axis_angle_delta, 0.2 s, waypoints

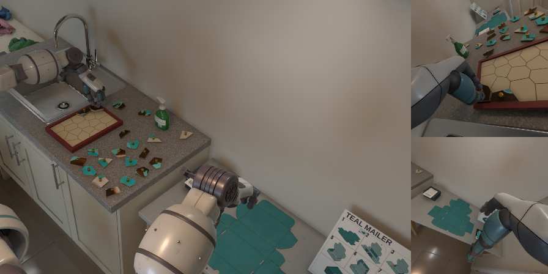R 606 -571 1355, 0 0 -100, 100 0 0, 119, tips 21 -14 152, 30 130 154, 6 130 155. L 846 509 967, 0 -4 -100, -44 90 -4, 0, tips 21 -44 153, 24 -72 155, 9 -55 86. Base. Camera -17 -980 2286, 57 49 -66, 71 -70 10

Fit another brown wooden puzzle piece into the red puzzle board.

right position: 0.0 0.0 0.1; rotation: 0.15 -0.89 -0.43 0.1; thumb: 0.0 0.0 0.0; index: 0.0 0.0 0.0
left position: 0.1 0.3 -0.7; rotation: 0.80 0.10 -0.59 0.8; thumb: 0.0 -0.4 -0.1; index: 0.1 0.4 -0.1; middle: 0.0 0.0 0.0
base: 0.0 0.0 0.0
